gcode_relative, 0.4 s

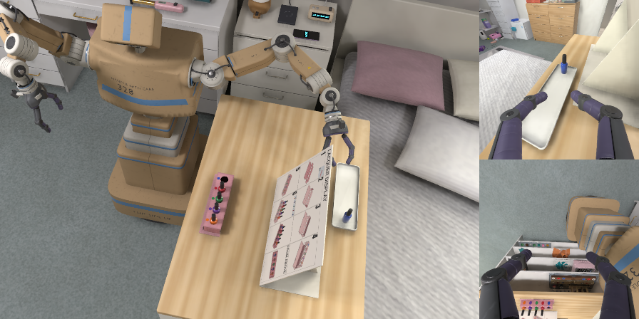R 371 -224 161, -2 26 -97, -100 -1 2, 89, tips 0 -53 146, 0 52 147. L 294 808 114, 79 34 -50, 40 -92 1, 37, tips 0 27 146, 0 -27 147. Base. Camera 1257 553 1404, -57 -6 -82, -19 98 5

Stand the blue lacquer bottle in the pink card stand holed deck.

T1 G91 G1 X0.3 Y0.0 Z-0.1 A0.0 B0.0 C0.0 S88.5
T2 G91 G1 X80.8 Y36.2 Z-3.5 A0.0 B0.2 C-0.9 S37.6
